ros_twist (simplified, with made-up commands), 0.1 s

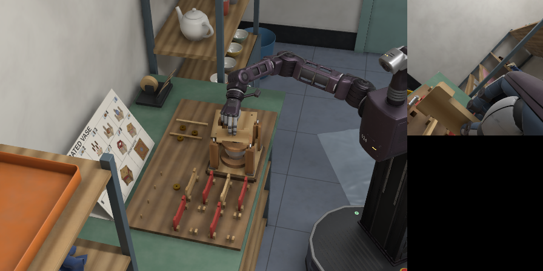R 594 -183 219, 24 36 -90, 55 71 44, 3, tips 13 32 105, 20 48 106, 5 48 106, -8 36 47, -18 35 42. Base. Camera 1174 1102 1468, -25 -70 -67, -93 37 -4

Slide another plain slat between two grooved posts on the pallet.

twist: {linear: {x: 0.000, y: 0.000, z: 0.000}, angular: {x: 0.00, y: 0.00, z: 0.00}}
gripper: {position: 0.000}
thumb: {thumb_x: 0.000, thumb_y: 0.000, thumb_z: 0.000}
index: {index_x: 0.000, index_y: 0.000, index_z: 0.000}
middle: {middle_x: 0.000, middle_y: 0.000, middle_z: 0.000}
ring: {ring_x: 0.000, ring_y: 0.000, ring_z: 0.000}
little: {little_x: 0.000, little_y: 0.000, little_z: 0.000}
cmd_vel: {linear: {x: 0.000, y: 0.000}, angular: {z: 0.00}}
